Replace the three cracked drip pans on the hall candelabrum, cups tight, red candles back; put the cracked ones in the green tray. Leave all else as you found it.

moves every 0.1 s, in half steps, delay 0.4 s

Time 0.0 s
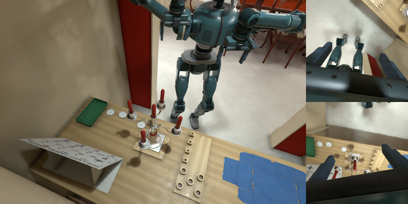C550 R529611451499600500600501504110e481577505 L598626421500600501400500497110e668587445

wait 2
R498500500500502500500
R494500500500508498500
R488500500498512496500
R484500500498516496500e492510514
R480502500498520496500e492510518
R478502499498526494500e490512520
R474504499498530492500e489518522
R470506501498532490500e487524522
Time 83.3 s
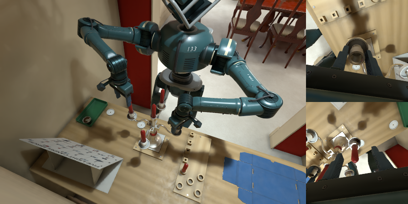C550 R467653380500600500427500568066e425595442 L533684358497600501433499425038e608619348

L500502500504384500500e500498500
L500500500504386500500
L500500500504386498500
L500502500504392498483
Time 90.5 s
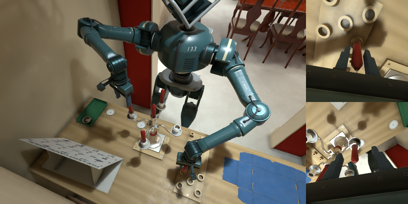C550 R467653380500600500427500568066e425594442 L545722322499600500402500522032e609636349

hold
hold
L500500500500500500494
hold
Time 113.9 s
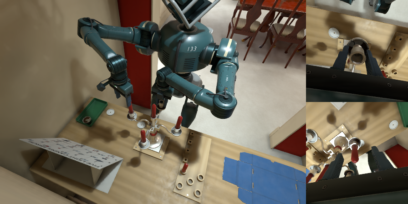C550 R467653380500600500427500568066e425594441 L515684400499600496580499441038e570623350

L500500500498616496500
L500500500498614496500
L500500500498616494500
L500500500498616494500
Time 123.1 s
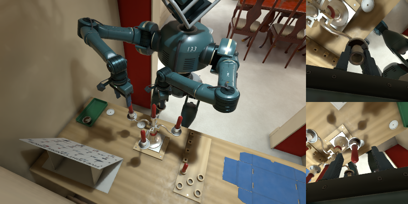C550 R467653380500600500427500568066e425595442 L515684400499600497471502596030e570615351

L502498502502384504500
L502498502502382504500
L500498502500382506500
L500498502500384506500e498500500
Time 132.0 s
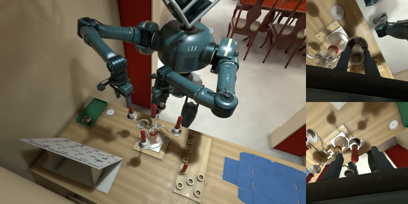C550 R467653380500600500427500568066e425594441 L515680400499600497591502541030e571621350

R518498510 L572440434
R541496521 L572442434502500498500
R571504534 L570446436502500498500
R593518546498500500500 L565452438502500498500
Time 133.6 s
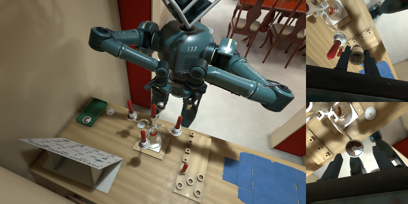C550 R514678400498600497427501568070e447595414 L545652373500600500591500541030e615612349

hold
hold
L500500498
hold
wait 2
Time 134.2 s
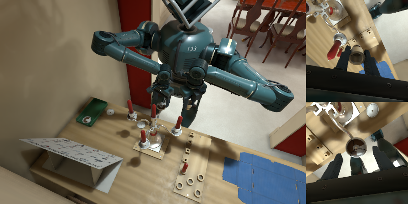C550 R515680400499600497427501568070e448596413 L545652373500600500591500541030e614612349

R500522498
R502542496
R502546498
R500536498498500500500
R500522500
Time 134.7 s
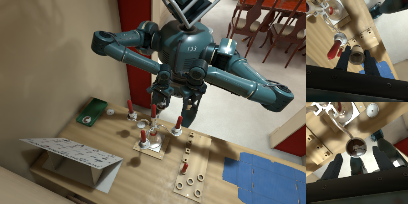C550 R515680400499600497427501568070e448597412 L545652373500600500591500541030e615612349

R500508500
hold
R500498500500500500481
hold
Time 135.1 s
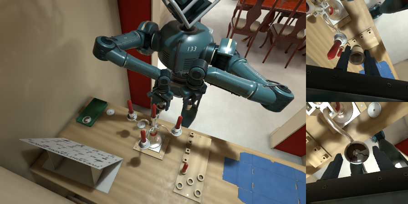C550 R515689399499600497427501568070e449601410 L545652373500600500591500541030e615612349

R500500500
hold
hold
hold
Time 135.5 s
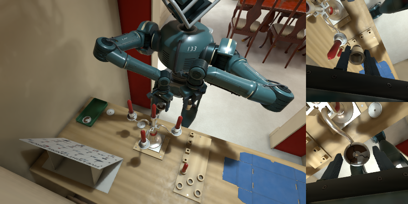C550 R515689399499600496427501568065e449601410 L545652373500600500591500541030e615612349

R500486500500500500494
R500468502
R498452502
R490442502
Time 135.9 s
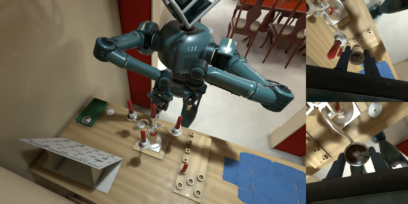C550 R515689399499600496427501568055e449601410 L545652373500600500591500541030e615612349

R464428501502502500500
R436422500502504500500e440458573
R406438502500506500500
R388462505500506500500
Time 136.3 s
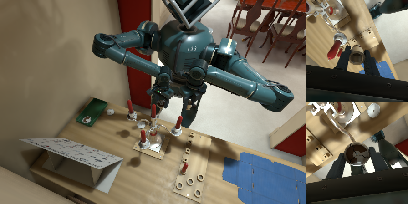C550 R514680400499600496427502568055e447596413 L545652373500600500591500541030e615612349

R380490507502506500500
R376510507502506502500
R378526511502506502500 L500500500
R380536513500508502500
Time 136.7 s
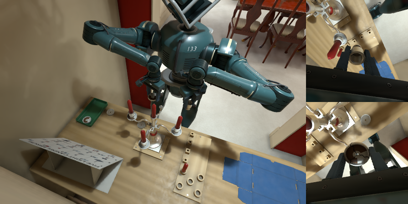C550 R497667400499600496430502571055e432592432 L545652373500600500591500541030e615612349

R384548517500508502500e464544593
R388554519500508502500e476542585
R390562519502508502500e482544576
R394566521502508502500e488546568
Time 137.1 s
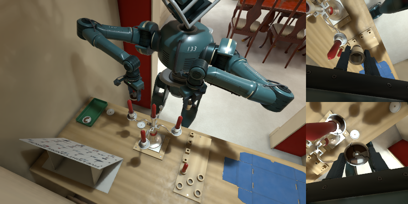C550 R471671402499600497433501574055e418601454 L544653373500600500591500541030e615612349

R397570522500506502500e492550568
R401574526500506502500e495548562
R405576526500508500500e499538550
R405578528500508500500e501534540 L500500500
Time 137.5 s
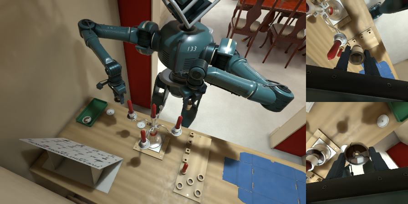C550 R449683406499600498437501578055e414610470 L544653373500600500591500541030e615612349

R409580530500506502500e501530528
R413580530500506502500
R413582532500506502500
R415582534500506500500
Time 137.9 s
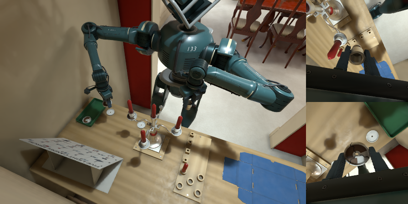C550 R428699412499600499441501581055e414619481 L544652373500600500591500541030e615612349

R419580536500506500500
R425576534
R443558525500502502500
R460540517500502502500
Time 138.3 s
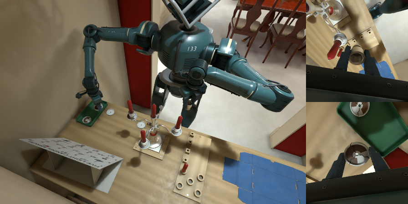C550 R410717419499600499445500583055e414623483 L544653373500600500591500541030e615612349

R480520508
R494506504
hold
hold
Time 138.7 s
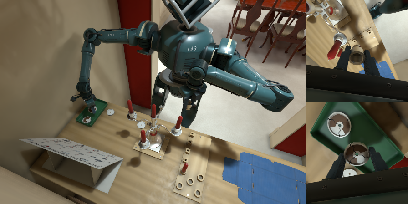C550 R397729425499600500447500585055e414627480 L544653373500600500591500541030e615612349

R500514502500500502500
R498530504
R498536504
R498532502
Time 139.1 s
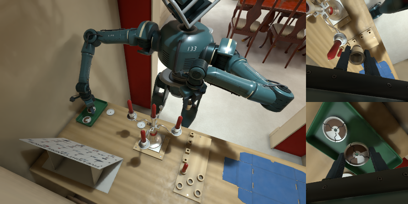C550 R397730425498600499447500585055e414627480 L544653373500600500591500541030e615612349

R500524500
R500518500
hold
R500504500
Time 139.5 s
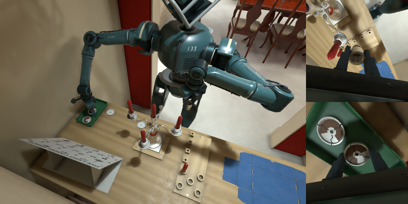C550 R396737426498600499447499585055e414629477 L544653373500600500591500541030e615612349

hold
hold
R500500500500500500500
hold
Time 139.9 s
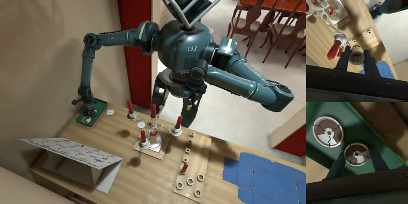C550 R396739426498600499447500585055e414630476 L545653373500600500591500541030e615612349

hold
hold
R500500500500500500510
R500500500500500500508
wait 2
R500494500
R500480502
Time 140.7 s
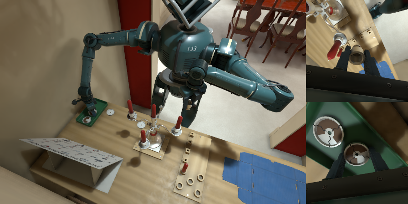C550 R396739426498600499447500585062e414630476 L544653373500600500591500541030e615612349

R500464502500502502507e501492528
R504452500
R516446504500510500500
R544446507500522498500
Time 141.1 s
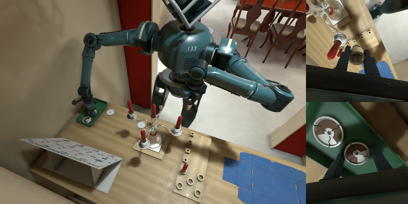C550 R396738426498600499447500585063e414630477 L544653373500600500591500541030e615612349

R568458508500534498500
R584482504500542496500
R590506500502546496500
R594524500502544496500
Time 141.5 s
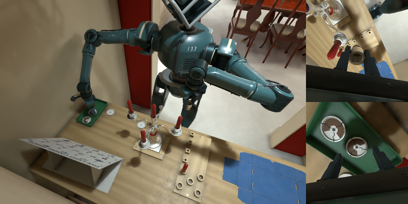C550 R399728426497600499452499587070e415626485 L544653373500600500591500541030e615612349

R586530502500538496500
R560530503500526498500
R536524503500516498500
hold
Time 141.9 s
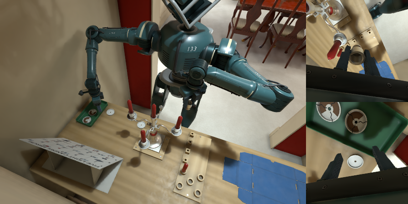C550 R416725427499600500480500598070e415627487 L544653373500600500591500541030e614612349

R504504502500502500500
hold
R500500500
R498508498
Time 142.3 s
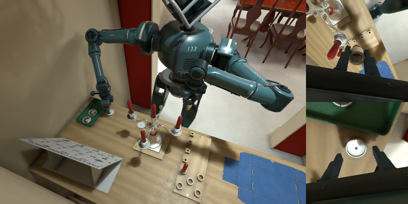C550 R428731427500600500496500600070e415629484 L544653373500600500591500541030e614612349

R496526494
R498542494
R500542496
R500532500e499508476
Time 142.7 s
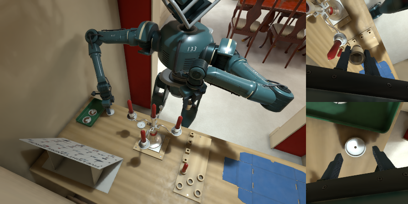C550 R428731427500600500497500600070e414629484 L544653373500600500591500541030e614612349

hold
hold
R500500500
R500500500500500500482
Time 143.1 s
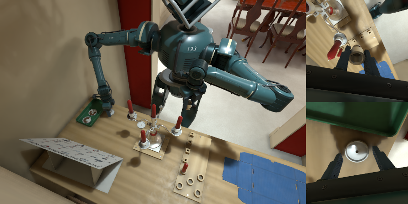C550 R427739426500600500497500600070e414632478 L544653373500600500591500541030e615612349

hold
hold
hold
R500500500500500500493
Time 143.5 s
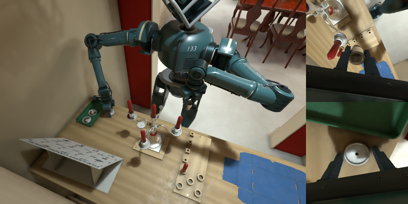C550 R427740427500600500497500600070e414632478 L544653373500600500591500541030e615612349

hold
hold
hold
R500480500
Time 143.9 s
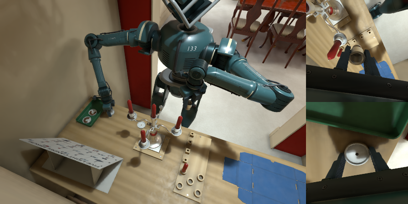C550 R427740427500600500497500600055e414632478 L544653373500600500591500541030e615612349

R502458498500498500500
R508430494500492500500
R518410488500486500500
R532396481500482500500
R543390473500478500500
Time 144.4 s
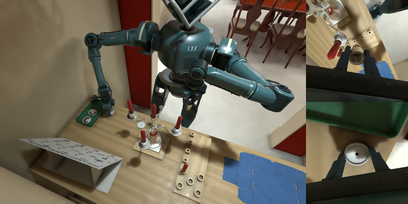C550 R427736426500600500496500600055e414630480 L544653373500600500591500541030e615612349

R553390467500474500500
R559396465500472500500
R567400460500468500500e493478462 Le502500500
R571404460500468500500e495474446
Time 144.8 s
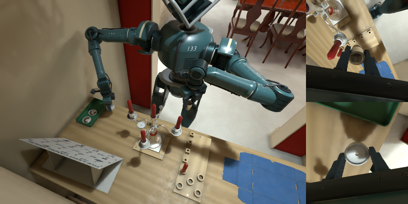C550 R433715423499600499484501599055e415625487 L544653373500600500591500541030e615612349

R577410458500466500500e496470428
R583418458500466500500
R589424456498464502500
R595432458498466502500
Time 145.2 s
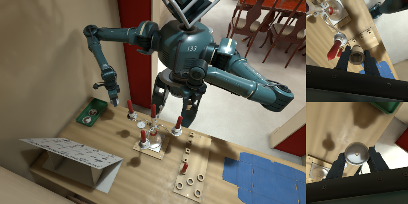C550 R447694415499600499463501593055e414621480 L544653373500600500591500541030e615612349

R603440460498466500500e523462387
R609452465500466500500e535458383
R615470471500468500500e545468381
R620486479500470500500e561476379
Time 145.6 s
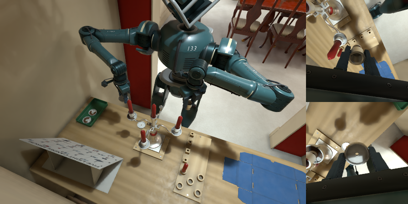C550 R465678406498600498441501581055e414614461 L544653373500600500591500541030e615612349

R622506491498472500500
R620522503498474500500
R610540515500476500500
R597548522500480500500
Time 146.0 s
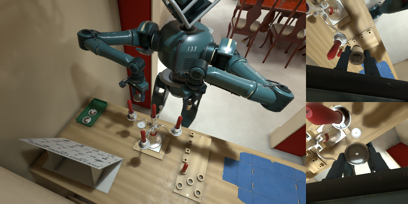C550 R489670400497600497424500564055e424607435 L544653373500600500591500541030e614612349

R573546524500486498500
R544532519500492498500
R520518512
hold
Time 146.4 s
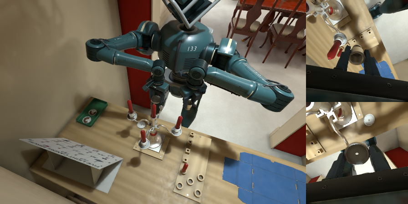C550 R512678402497600496413499550055e441609414 L544653373500600500591500541030e615612349

hold
hold
R500500498
R498502494
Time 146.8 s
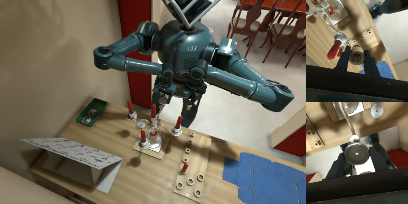C550 R518682405498600496412500547055e446612410 L544653373500600500591500541030e615612349

R496502492
R494502492
R494502492
R496502490
R496502490
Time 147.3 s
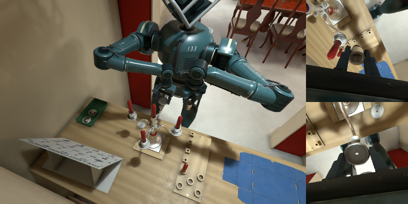C550 R517682404498600496412500547055e446612410 L544653373500600500591500541030e615612349

R494502490
R494504492
R496504492
R496502490
